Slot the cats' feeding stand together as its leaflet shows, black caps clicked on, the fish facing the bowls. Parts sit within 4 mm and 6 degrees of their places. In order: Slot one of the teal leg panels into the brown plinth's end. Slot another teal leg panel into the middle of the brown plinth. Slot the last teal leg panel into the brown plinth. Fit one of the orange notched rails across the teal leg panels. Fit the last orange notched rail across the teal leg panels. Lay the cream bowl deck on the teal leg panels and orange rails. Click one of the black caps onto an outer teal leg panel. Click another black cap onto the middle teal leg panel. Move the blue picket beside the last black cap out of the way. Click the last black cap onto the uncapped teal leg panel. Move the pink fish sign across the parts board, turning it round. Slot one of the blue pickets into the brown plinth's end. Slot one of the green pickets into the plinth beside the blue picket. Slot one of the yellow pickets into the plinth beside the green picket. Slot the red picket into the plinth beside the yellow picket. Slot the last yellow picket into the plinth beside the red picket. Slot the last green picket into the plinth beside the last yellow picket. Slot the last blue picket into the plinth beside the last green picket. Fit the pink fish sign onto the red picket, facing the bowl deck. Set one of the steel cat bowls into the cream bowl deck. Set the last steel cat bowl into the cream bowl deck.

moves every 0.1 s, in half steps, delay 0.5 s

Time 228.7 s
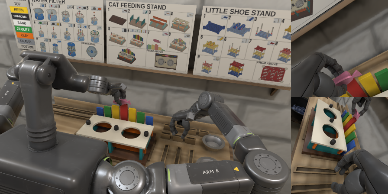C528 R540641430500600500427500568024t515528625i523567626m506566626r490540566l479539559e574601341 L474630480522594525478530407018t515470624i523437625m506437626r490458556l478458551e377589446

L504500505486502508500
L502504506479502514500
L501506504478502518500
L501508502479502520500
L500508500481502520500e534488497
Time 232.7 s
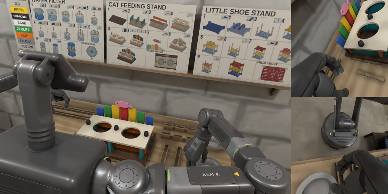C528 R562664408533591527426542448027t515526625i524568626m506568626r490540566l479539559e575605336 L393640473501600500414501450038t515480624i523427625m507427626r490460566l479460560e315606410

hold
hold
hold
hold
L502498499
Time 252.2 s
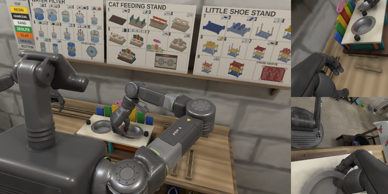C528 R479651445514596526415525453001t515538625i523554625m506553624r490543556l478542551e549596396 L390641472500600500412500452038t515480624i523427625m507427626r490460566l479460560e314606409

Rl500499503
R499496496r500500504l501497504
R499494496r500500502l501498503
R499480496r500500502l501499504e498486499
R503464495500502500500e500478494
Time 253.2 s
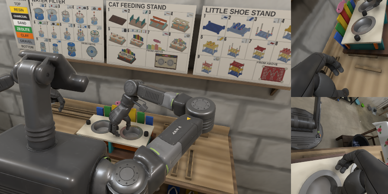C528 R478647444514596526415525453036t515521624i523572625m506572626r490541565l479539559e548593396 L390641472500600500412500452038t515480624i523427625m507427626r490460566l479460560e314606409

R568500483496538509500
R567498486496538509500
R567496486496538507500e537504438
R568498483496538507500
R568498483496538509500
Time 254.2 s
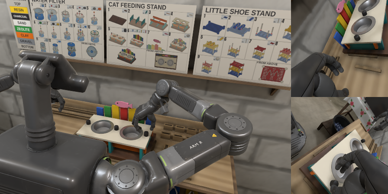C528 R507640437511599512401510510036t515521625i523572625m506572626r490540566l479539559e568595368 L390641472500600500412500452038t515480624i523427625m507427626r490460566l479460560e314606409

R568498483496538507500
R566498484496538507500
R562498485496536507500
R553498488496530507500
R540498489497522505500
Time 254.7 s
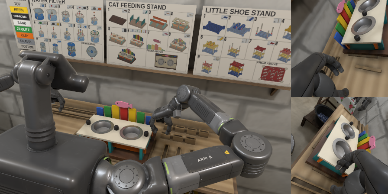C528 R525640434506600505409504542036t515521625i523572625m506572626r490540566l479539559e573599353 L391641472500600500412500452038t515480624i523427625m507427626r490460566l479460560e314606409

R521498494499512502500
hold
R499498498
R499498498
hold
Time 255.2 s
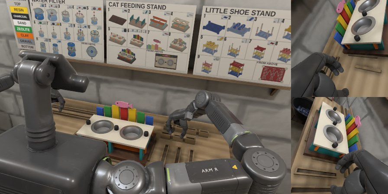C528 R539640430500600500425500566036t515521625i523572625m506572626r490540566l479539559e574602342 L391640472500600500412500452038t515480624i523427625m507427626r490460566l479460560e315606409

hold
hold
hold
hold
hold
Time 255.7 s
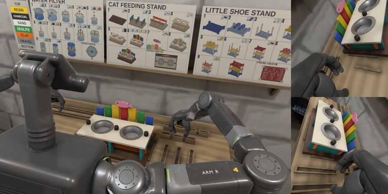C528 R540640430500600500426500568036t515521625i523572625m506572626r490540566l479539559e574602341 L391641472500600500412500452038t515480624i523427625m507427626r490460566l479460560e315606409

hold
hold
hold
hold
hold
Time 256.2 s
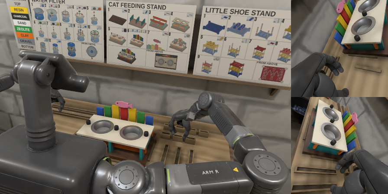C528 R540640430500600500426500568036t515521625i523572625m506572626r490540566l479539559e574602341 L391640472500600500412500452038t515480624i523427625m507427626r490460566l479460560e315606409

done
